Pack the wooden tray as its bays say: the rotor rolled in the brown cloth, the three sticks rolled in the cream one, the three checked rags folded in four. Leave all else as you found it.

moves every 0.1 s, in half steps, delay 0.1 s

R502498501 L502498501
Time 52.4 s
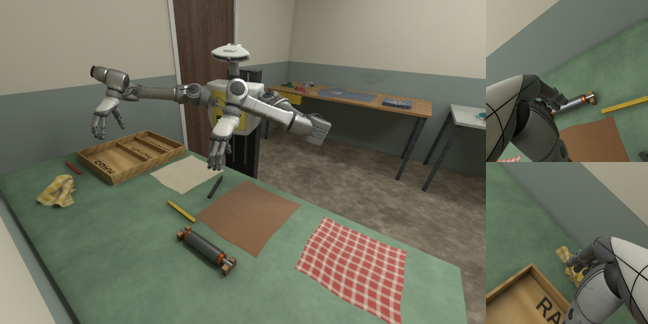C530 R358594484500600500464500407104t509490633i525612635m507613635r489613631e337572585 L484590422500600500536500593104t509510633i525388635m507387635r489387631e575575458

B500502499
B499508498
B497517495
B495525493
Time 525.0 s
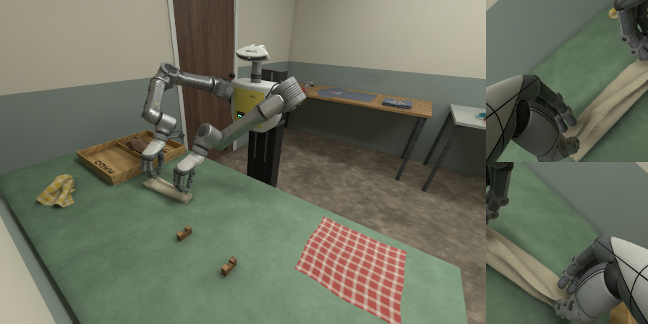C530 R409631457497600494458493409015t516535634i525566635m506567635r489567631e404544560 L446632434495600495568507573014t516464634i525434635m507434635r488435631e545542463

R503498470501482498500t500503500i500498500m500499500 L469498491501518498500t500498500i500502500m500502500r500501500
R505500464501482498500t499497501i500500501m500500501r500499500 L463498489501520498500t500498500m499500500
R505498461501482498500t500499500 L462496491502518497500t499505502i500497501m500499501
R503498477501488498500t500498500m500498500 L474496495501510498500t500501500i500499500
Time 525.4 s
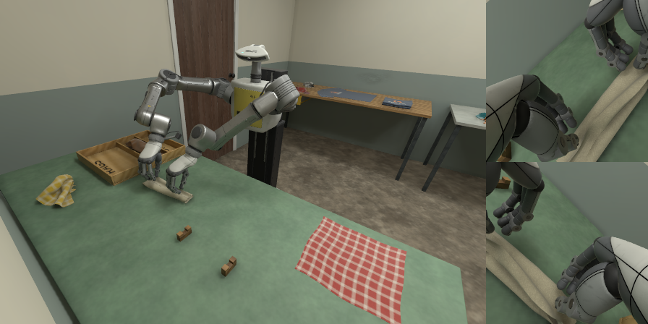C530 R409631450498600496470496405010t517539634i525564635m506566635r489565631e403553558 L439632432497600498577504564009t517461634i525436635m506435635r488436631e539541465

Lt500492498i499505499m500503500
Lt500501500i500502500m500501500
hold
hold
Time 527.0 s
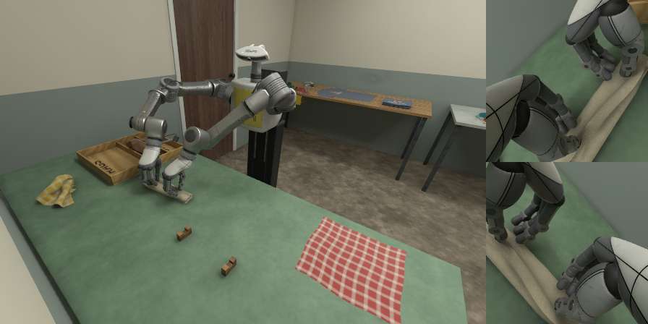C530 R411635448501600504478504402011t516537634i525564636m506564635r489565631e405561555 L437635434504600503578495562011t516463634i525437635m506436635r488436631e533540467

R508502516 L508502516
R509500517 L511500516501500498500
R511498516 L511500519
R511498516 L509498517
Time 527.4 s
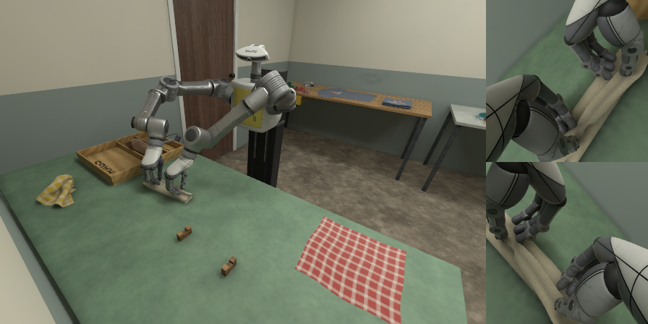C530 R413636451501600506479506402011t516537634i525564636m506564635r489565631e404560556 L439636437506600505577493563011t516463634i525437635m506436635r488436631e532539468

R509498517 L509498517
R509498517 L509498517
R509496517 L511498519
R509496517 L511498519
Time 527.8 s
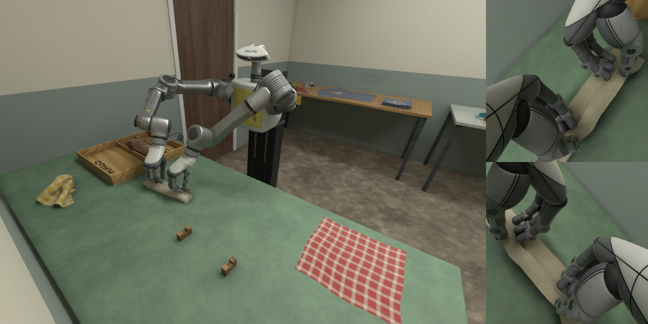C530 R414636454501600506479506402011t516537634i525564636m506564635r489565631e403557557 L441636440506600504578493563011t516463634i525437635m506436635r488436631e534538468

R509498517 L511500519
R509500517 L511500519
R508498516 L511500516
R508500516 L511500516e499498502
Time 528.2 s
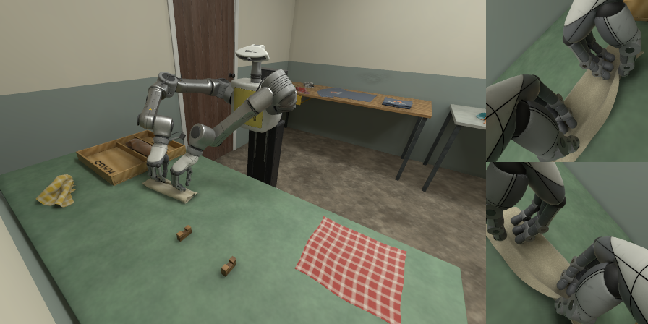C530 R416636458501600506479506402011t516537634i525564636m506564635r489565631e402555559 L443636444506600504578493563011t516463634i525437635m506436635r488436631e537538467

R509500515 L509502517
R511504516 L509504517
R509504517 L508506516
R509506517 L508506516
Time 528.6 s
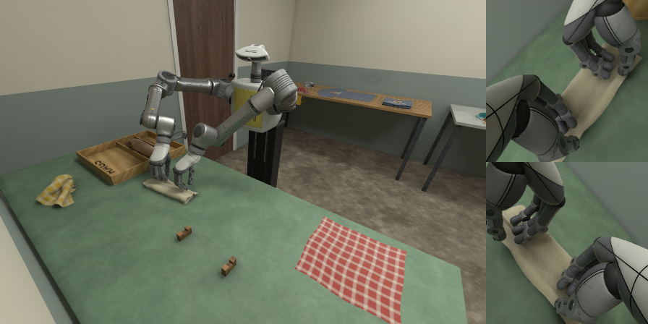C530 R418637461501600506479506402011t516537634i525564636m506564635r489565631e401553561 L445637447506600504577493563011t516463634i525437635m506436635r488436631e538537467

R508504516 L509506517
R509504517e501498498 L509504517
R509504517e501496498 L509504517
R511504516 L511504516
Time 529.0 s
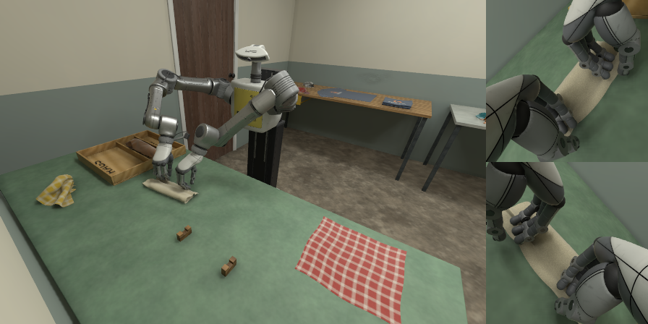C530 R419638464501600506479506402011t516537634i525564636m506564635r489565631e400552562 L446638450506600504577493563011t516463634i525437635m506436635r488436631e540538466

R508502516 L511504516
R507500510
R504498505
hold
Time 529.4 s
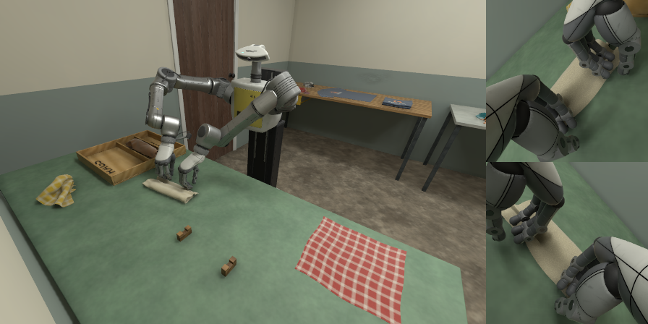C530 R421639466501600506479506402011t516537634i525564636m506564635r489565631e400550562 L448639452506600504577493563011t516463634i525437635m506436635r488436631e541539465

L500498503
R500496503t500498500i500502499m500502500r500502500 L500496503t500503500i500497500m500498500r500497500
R496482505t499495500i500505499m500505500r500505500 L504482498t499505500i500495500m500495500r500495500
R494468508t500498500i500502500m500502500r500502500 L508470496t500502500i500497500m500498500r500498500
R492470507500502500500t499496500i500504500m500504500r500504500 L509470495500498500500t499503500i500496500m500496500r500496500
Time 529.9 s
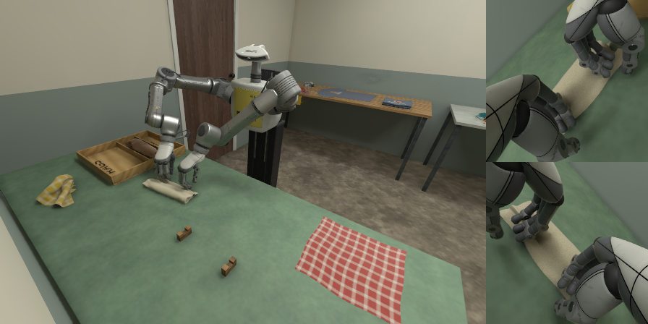C530 R420637466501600506479506402017t516534634i525567635m506567635r489568631e400549563 L448637451506600505577493563018t516466634i525433635m506432635r488432631e541538466

R491480505i500502500 L508478493500496500500m500498500r500498500
R488490503500504500500t499494500i500506500m500506500r500506500 L507490490499494502500t499505500i500495500m500495500r500495500
R488496503497506500500t500498500i500502500m500502500r500502500 L506496489499490502500t500502500i500498500m500498500r500498500
R487498500497506500500t499496500i500504500m500504500r500504500 L506498489498488503500t499504500i500496500m500496500r500496500
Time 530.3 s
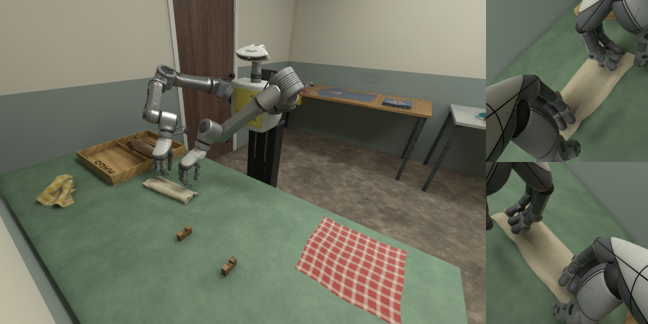C530 R418633467501600506477506403026t515530634i525572635m506572635r489573631e399547565 L450633449505600504575493565025t515470634i525429635m506428635r488428631e544535466

R488496499497506500500t500498500i500502500m500502500r500502500 L504498488496488502500t500502500i500498500m500498500r500498500e494504501
R487498497497508500500t499495500i500505500m500505500r500505500 L505498486497490500500t499505500i500495500m500496500r500495500
R485498496496508502500t500498500i500502500m500502500r500502500 L504498485497490500500t500502500i500499500m500499500r500499500
R483498492498506503500t499496500i500504500m500504500r500504500 L503498482498488503500t499504500i500496500m500496500r500496500
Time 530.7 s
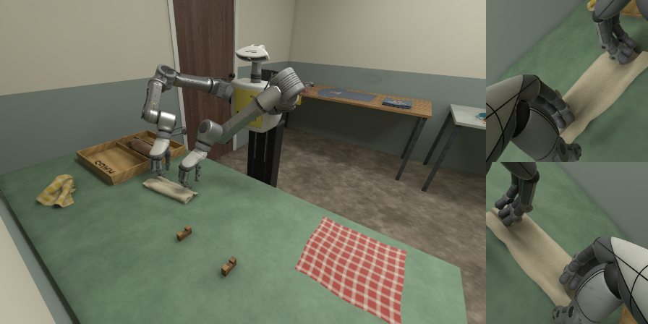C530 R415634466501600504472504404034t515526634i525576635m507576635r489577631e399547565 L450633446504600503570495572033t515474634i525424635m506425635r488424631e544535466

R483498492499506502500t500498500i500502500m500502500r500502500 L502498481498488503500t500502500i500499500m500498500r500499500
R482498491497506500500t499495500i500505500m500505500r500505500 L500498480499490502500t499505500i500495500m500495500r500495500
R481498488496508502500t500498500i500502500m500502500r500501500 L499498479497488500500t500502500i500499500m500499500r500498500
R480498487496508502500t499496500i500504500m500504500r500504500 L499498479496488502500t499504500i500496500m500496500r500496500
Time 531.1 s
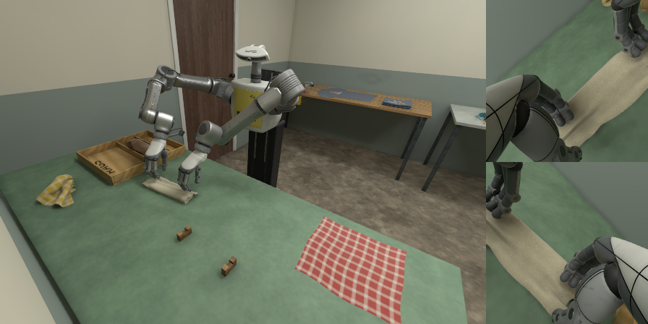C530 R411633463501600502467502406042t514522634i525580635m507580635r489581632e399548565 L450633441502600502563497577041t514477634i525421635m506421635r488420631e544537466

R479498484496506502500t500498500i500501500m500501500r500501500 L499498479496490502500t500502500i500499500m500498500r500499500
R478498483497506500500t499495500i500504500m500504500r500505500 L498498476498490503500t499505500i500495500m500495500r500496500
R478498483497508500500t500498500i500501500m500501500r500501500 L497498475499488502500t500501500i500499500m500499500r500499500
R476498482496508502500t499496500i500504500m500504500r500504500 L498498473497488500500t499504500i500496500m500496500r500496500
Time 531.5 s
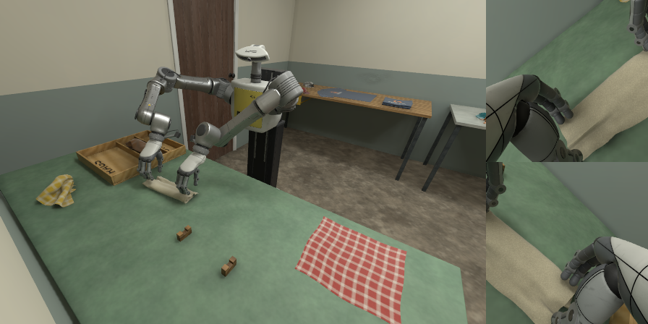C530 R406633459500600500462500407049t513518634i525583635m507583635r489584632e400549563 L450633436500600500557500582048t513481634i525417635m507417635r488417631e543538465

R479498481496506502500t499494500i500507500m500507500r500506500 L497498475496490502500t499506500i500494500m500494500r500493500e482508501
R487498487t498491500i500510500m500510500r500510500 L499498484t498509500i500490500m500491500r500490500
Rt499492500 L500496497499498502500t499508500i500491500m500492500r500492500
hold
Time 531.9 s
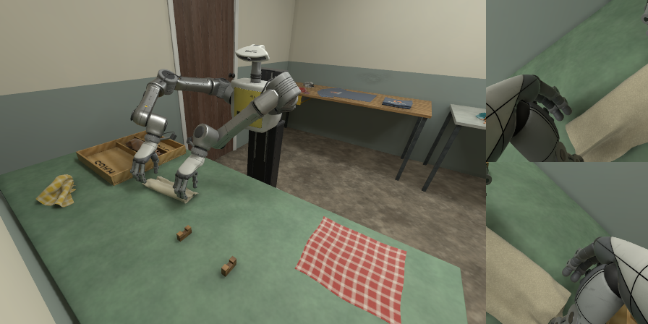C530 R402633456499600499459499409065t512511634i525592635m507592635r489593632e401552561 L449633431499600499552501586064t512489634i525409635m507409635r488408632e541539465

L500498503
Lt500501500
R500498503
R502502501500502500500 L500502500500498500500
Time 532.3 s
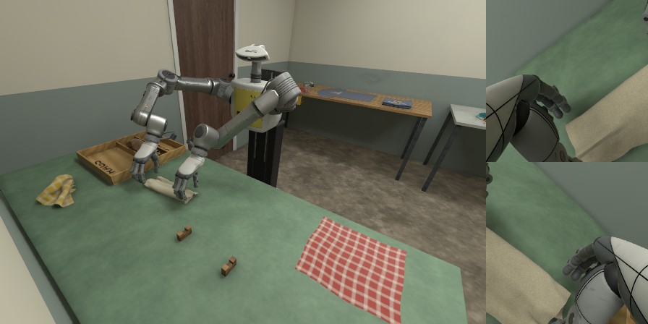C530 R402633456499600499459498409070t512507634i525594635m507594635r489595632e401552561 L449633431499600499552501586070t512492634i525406635m507406635r488406632e541539465

R501508498500504500500 L497508498500496500500
R502514497500506500500 L498514496500496500500
R502518497500506500500 L500516497500496500500
R503518500 L500518500
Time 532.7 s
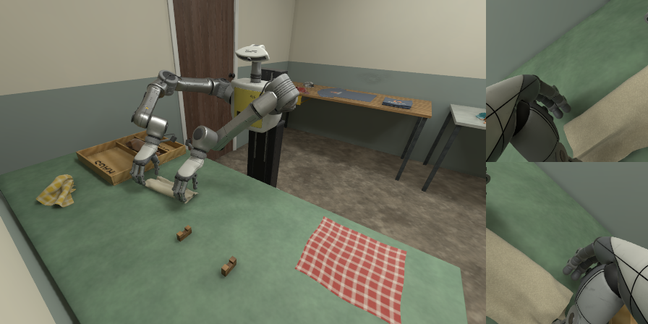C530 R402636455500600499456499410070t512507634i525594635m507594635r489595632e402553559 L448636430499600499549501587071t512492634i525406635m507406635r488406632e540541465

R502518501 L502518501498498499500
R500518503 L500518503
R500518503 L500518503
R502512504 L500514503
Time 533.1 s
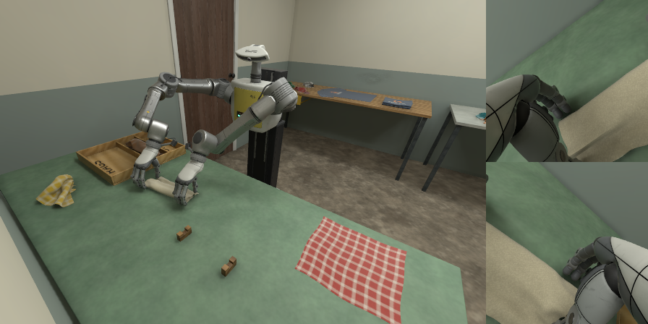C530 R402640454500600499455499411070t512507634i525594635m507594635r489595632e403555558 L448640430500600499548501588071t512492634i525406635m507406635r488406632e539544464

R502506504
R502502504
hold
hold
Rt501505500i500496500m500497500r500497500 Lt501497500i500505500m500504500r500503500
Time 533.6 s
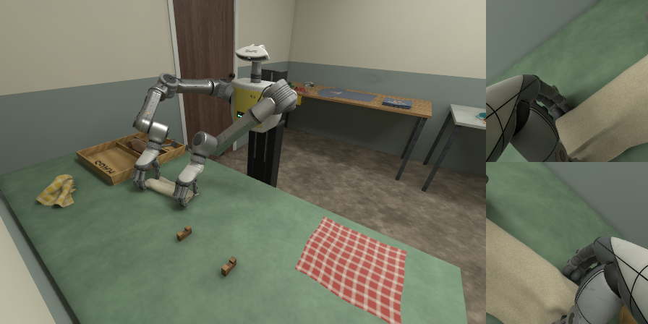C530 R402641455500600499455499411070t512507634i525594635m507594635r489595632e403556558 L448641430500600499548501588071t512492634i525406635m507406635r488406632e538545464

Rt501508500i500492500m500493500r500493500 Lt501493500i500508500m500507500r500507500
Rt502512500i500490500m500490500r500490500 Lt502490500i500510500m500510500r500510500
Rt502512500i500489500m500489500r500490500 Lt502489500i500510500m500510500r500510500
Rt502511500i500489500m500489500r500490500 Lt502490500i500511500m500511500r500510500
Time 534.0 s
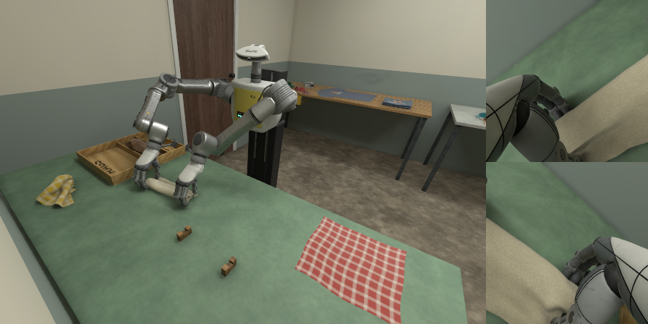C530 R402641455500600499455499411054t513515634i525585635m507585635r489586632e403556558 L448641430500600499548501587054t513485634i525415635m507415636r488414632e538545464

Rt502510500i500489500m500490500r500490500 Lt502490500i500511500m500511500r500511500
Rt502509500i500496500m500495500r500494500 Lt502490500i500504500m500505500r500506500
Rt501504500r500495500 Lt500497500i500504500m500504500r500504500
Rt500509498i499493499m500496499r500493500 Lt501497500
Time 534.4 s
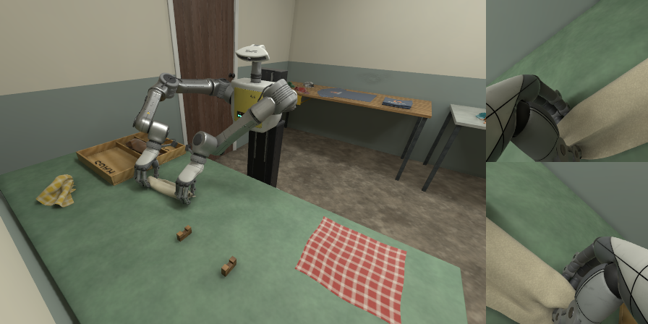C530 R402641455500600499455499411034t514525634i525575635m507575635r489575632e403556558 L448641430500600499548501588033t515474634i525425635m507426636r488425632e538545464

Rt502521495i499486497m500492498 Lt500496499m500502499r500503500
Rt503529491i498481495m500490497r500495500 Lt501483496i499508498m500505498r500506500
Rt502522493m500491498r500496500 L502500501t502474492i499514496m500508497
Rt499507498i499493498r500495500 Lt501480494i499511497r500504500
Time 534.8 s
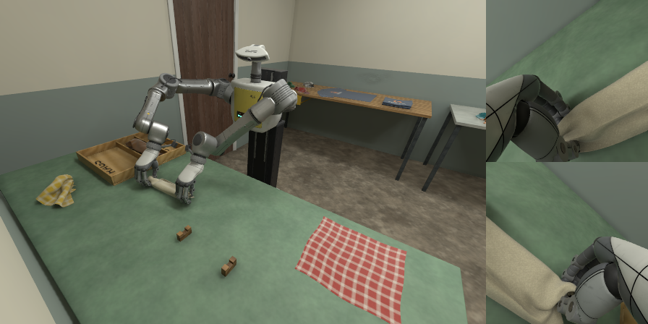C530 R402642455500600499455499411003t518545629i524562633m507566633r489568632e403556558 L448641430500600499548501588018t516464632i524431634m507430634r488430632e538545464

Rt498500501i500496500m500498501r500495500 Lt500493498i499506499m500504500r500503500
Rt498497502i500497500r500495500 Lt498501501i499503500m500501501r500503500
Rt498496502m500499501r500496500 Lt498504502i500502500m500500501r500503500
Rt499502500i500495499m500497500r500496500 Lt499499500i500504499m500502500r500503500
